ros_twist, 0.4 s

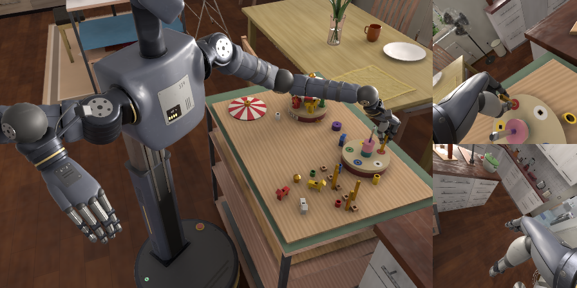R 304 -408 1329, 0 0 -100, 100 0 0, 96, tips 15 -12 123, 21 106 124, 4 106 125, -13 107 122, -28 104 102. L 592 590 974, 10 -12 -99, -59 -80 4, 1, tips 15 -34 124, 17 -56 126, 7 -44 66, -10 -42 59, -21 -41 53. Base. Camera 796 -569 1903, -51 54 -67, 76 65 -5

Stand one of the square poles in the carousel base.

right_twist: {linear: {x: 0.000, y: 0.000, z: 0.000}, angular: {x: 0.00, y: 0.00, z: 0.00}}
right_gripper: {position: 0.096}
right_thumb: {thumb_x: 0.000, thumb_y: 0.000, thumb_z: 0.000}
right_index: {index_x: 0.000, index_y: 0.000, index_z: 0.000}
right_middle: {middle_x: 0.000, middle_y: 0.000, middle_z: 0.000}
right_ring: {ring_x: 0.000, ring_y: 0.000, ring_z: 0.000}
right_little: {little_x: 0.000, little_y: 0.000, little_z: 0.000}
left_twist: {linear: {x: 0.001, y: -0.001, z: 0.057}, angular: {x: 0.00, y: 0.00, z: -0.02}}
left_gripper: {position: 0.010}
left_thumb: {thumb_x: 0.002, thumb_y: 0.017, thumb_z: 0.000}
left_index: {index_x: -0.003, index_y: -0.025, index_z: 0.000}
left_middle: {middle_x: 0.000, middle_y: 0.000, middle_z: 0.005}
left_ring: {ring_x: 0.001, ring_y: 0.001, ring_z: 0.006}
left_little: {little_x: -0.001, little_y: 0.000, little_z: 0.003}
cmd_vel: {linear: {x: 0.000, y: 0.000}, angular: {z: 0.000}}
